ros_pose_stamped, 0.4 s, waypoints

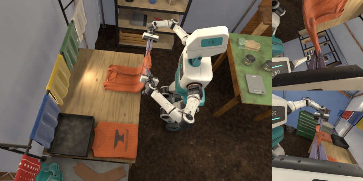R 417 -96 1116, 4 95 -31, 97 3 23, 5. L 414 67 1117, 8 -89 -45, 97 -3 23, 4. Base. Camera 504 864 2304, -1 -46 -89, -100 -8 6
right_pose: {position: {x: 0.4168, y: -0.0964, z: 1.1161}, orientation: {x: -0.512, y: -0.628, z: -0.470, w: 0.349}}
right_gripper: {position: 0.0045}
left_pose: {position: {x: 0.4142, y: 0.0670, z: 1.1171}, orientation: {x: 0.650, y: 0.548, z: -0.304, w: 0.429}}
left_gripper: {position: 0.0045}
base: {forward: 0.0000, left: 0.0000, turn_left: 0.000}

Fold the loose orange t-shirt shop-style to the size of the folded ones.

right_pose: {position: {x: 0.4169, y: -0.0964, z: 1.1161}, orientation: {x: -0.512, y: -0.628, z: -0.470, w: 0.351}}
right_gripper: {position: 0.0066}
left_pose: {position: {x: 0.4142, y: 0.0671, z: 1.1173}, orientation: {x: 0.651, y: 0.548, z: -0.305, w: 0.429}}
left_gripper: {position: 0.0066}
base: {forward: 0.0740, left: 0.0000, turn_left: 0.000}
